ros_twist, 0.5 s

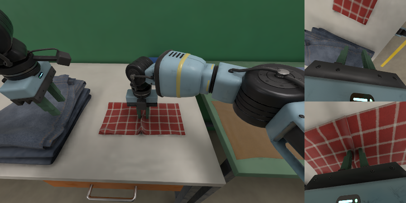R 575 37 834, 0 0 -100, -1 -100 0, 21. L 487 278 979, 17 1 -99, -97 -16 -17, 40. Base. Head 0 42. Camera 224 0 1229, 74 0 -67, 0 -100 0

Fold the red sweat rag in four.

right_twist: {linear: {x: 0.000, y: 0.000, z: 0.000}, angular: {x: 0.00, y: 0.01, z: 0.00}}
right_gripper: {position: 0.017}
left_twist: {linear: {x: 0.000, y: 0.000, z: 0.000}, angular: {x: 0.00, y: 0.00, z: 0.00}}
left_gripper: {position: 0.040}
cmd_vel: {linear: {x: 0.000, y: 0.000}, angular: {z: 0.000}}
head: {pan: 0.00, tilt: 0.00}
